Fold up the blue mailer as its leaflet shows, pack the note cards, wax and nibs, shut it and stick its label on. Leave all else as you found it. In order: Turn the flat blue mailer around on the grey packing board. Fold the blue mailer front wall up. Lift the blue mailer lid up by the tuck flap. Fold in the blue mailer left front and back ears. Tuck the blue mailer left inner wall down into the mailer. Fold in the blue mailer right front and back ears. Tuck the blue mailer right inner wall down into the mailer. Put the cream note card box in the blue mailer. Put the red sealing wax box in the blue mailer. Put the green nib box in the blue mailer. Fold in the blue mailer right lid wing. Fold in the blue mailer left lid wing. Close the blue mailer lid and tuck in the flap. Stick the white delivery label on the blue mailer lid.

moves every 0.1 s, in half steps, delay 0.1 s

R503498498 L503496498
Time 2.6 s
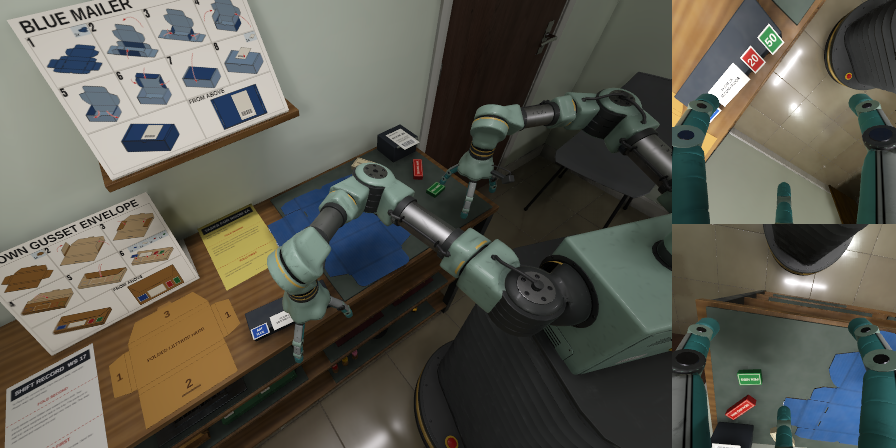C550 R586676419500600500402500479142t500418647i571541647m429541647e656616422 L476673323500600500598500521142t500582647i571459647m429459647e513628381

R503502498 L503502498
R503516498e497520499 L502516499e502522503
R502534499e497538499 L502534499e502542503
R502554499e496556500 L502552499e502560503
R502552499e496556500 L502552499e502560503
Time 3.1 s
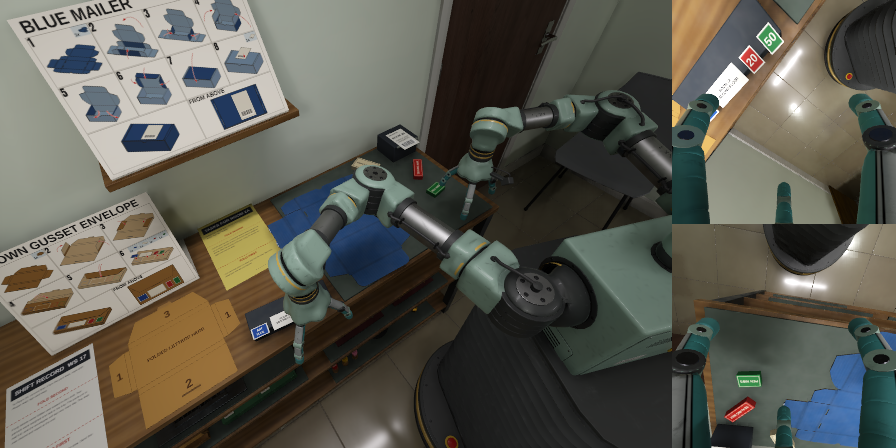C550 R586679418500600500402500479142t500418647i571541647m429541647e656619422 L476676323500600500598500521142t500582647i571459647m429459647e513631381

R503548498e497550499 L502548499e502554503
R502546496e497550499 L503546498e501554502
R503544498e497548499 L503544498e501552502
R503536498e497544499 L503536498e501544502
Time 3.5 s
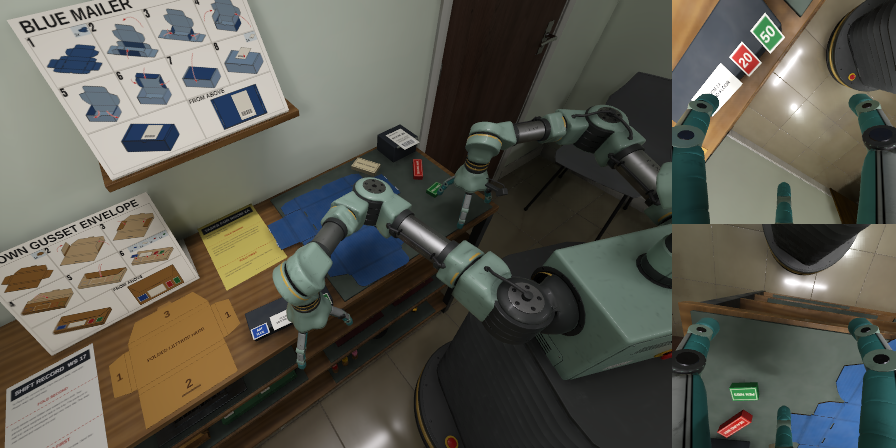C550 R586688419500600500402500479142t500418647i571541647m429541647e656628422 L476686323500600500598500521142t500582647i571459647m429459647e513640381

R502520499e496530498 L502520499e504528502
hold
hold
hold
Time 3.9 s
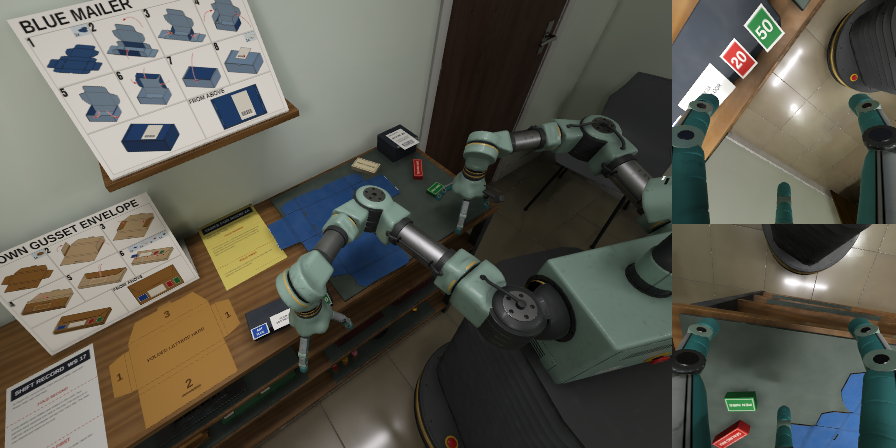C550 R586694419500600500402500479142t500418647i571541647m429541647e656634422 L476691324500600500598500521142t500582647i571459647m429459647e513646381

hold
hold
R543494527499500506500t500502500i498499500m502499500 L508484509t500497500i498501500m502501500
R584490553498498508500t500505500i496498500m504498500 L512468519t500489500i490506500m510506500
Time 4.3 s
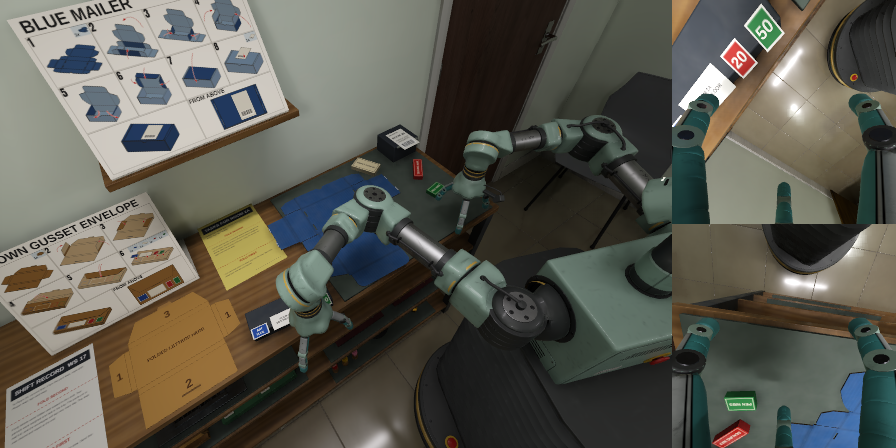C550 R586693419500600500402500479142t500418647i571541647m429541647e656634422 L476691323500600500598500521142t500582647i571459647m429459647e513645381

R621486577497498514500i496498500m504498500 L516454528t500488500i490506500m510506500
R629486579497496514500t500504500i496498500m504498500 L518452531t500490500i491505500m509505500
R626484579497498514500t500503500i497498500m503498500 L517454530t500493500i491505500m509505500
R621484577498498511500t500503500i497498500m503498500 L514458529t500495500i490505500m510506500
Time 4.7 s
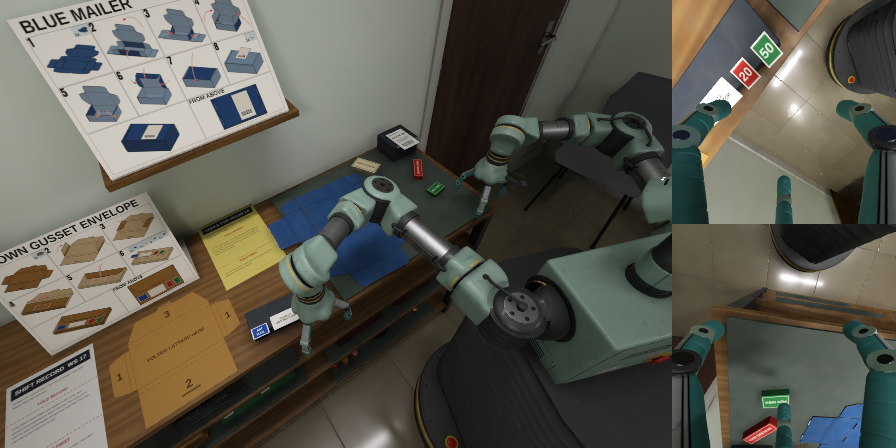C550 R605691432492600498403492478135t500424647i565538647m435538647e676635425 L479684329500600500598500521121t500568647i559466647m441466647e517641383

R618484577498498511500t500503500i497498500m503498500 L511456529t500495500i491505500m509505500
R621484577498496511500t500503500i497498500m503498500 L512456530t500494500i491506500m510505500
R623484578499498513500t500503500i497498500m503498500 L515454531t500493500i490506500m510506500
R623484578497498514500t500503500i497498500m503498500 L517456530t500492500i490506500m510506500
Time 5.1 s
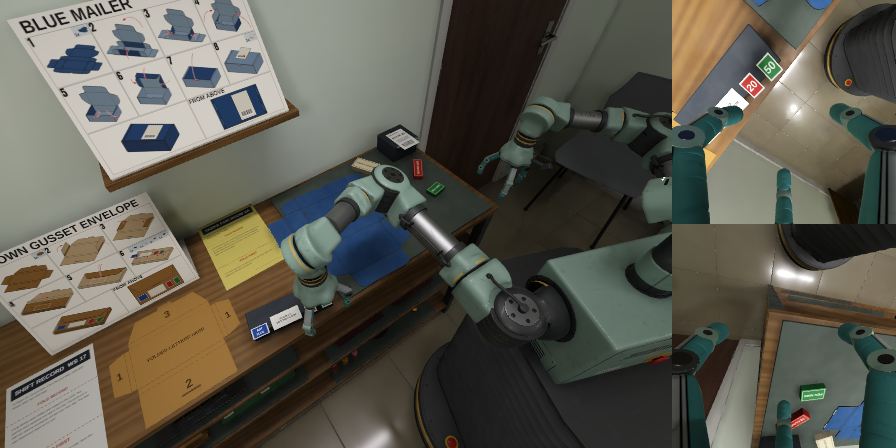C550 R625689446485599496404485476126t500428647i561535647m439535647e698636423 L480677334500600500598500521098t500561647i548473647m453472647e522635386

R623486578497498514500t500503500i497498500m503498500 L517456530t500492500i490506500m510506500
R616486573498498511500t500503500i497498500m503498500 L514458526t500492500i490506500m510506500
R580490551500498507500t500503500i497498500m503498500 L509470518t500492500i495503500m505503500
Rt500503500i497498500m503498500 Lt500490500i495503500m505503500
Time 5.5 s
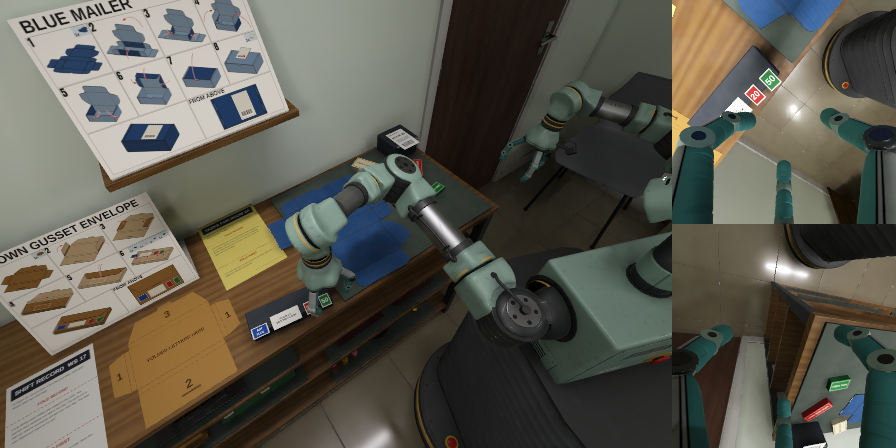C550 R646687460477597494406476476117t500433647i557533647m443533647e713637419 L483669340500600500598500521072t500551647i536480647m465480647e527630388

R507496503t500503500i497498500m503498500 L500496500t500488500i496502500
Rt500503500i497498500m503498500 Lt500497499i495503499m505503499
Rt500503500i497498500m503498500 Lt500487497i481511494m519511494
R501498497t500503500i496498500m504498500 Lt500496499i495503499m505503499
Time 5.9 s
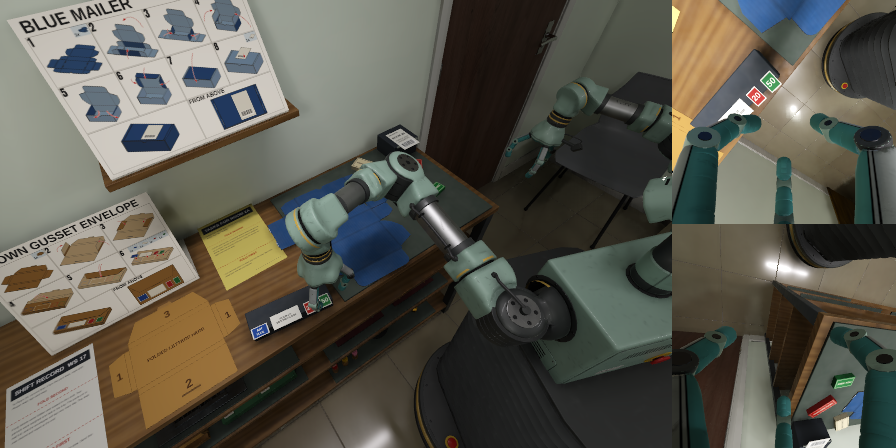C550 R648686461477597494406476475109t500436647i554531647m446531647e715637418 L483668340500600500598500521057t500540646i530483646m470483646e529628389

Rt500503500 Lt500485497i487507495m513507495
R502498496t500503500i496498500m504498500 L503496498t500502501i510494502m490494502
R502496496t500503500i496498500m504498500 L504496495
R502496496t500503500i496498500m504498500 Li511494503m489494503
